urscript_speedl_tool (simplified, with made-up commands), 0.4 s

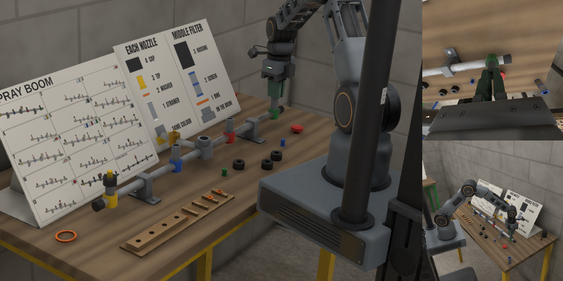R 224 689 1911, 0 100 0, 59 0 81, 8. Base. Camera 798, 2 41 91, 100 -5 0

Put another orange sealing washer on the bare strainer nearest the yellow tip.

speedl(in_tool([0.006, 0.000, 0.000, 0.00, 0.00, 0.00]), a=5)
rq_move(231)
set_base([0.000, 0.000, 0.000])
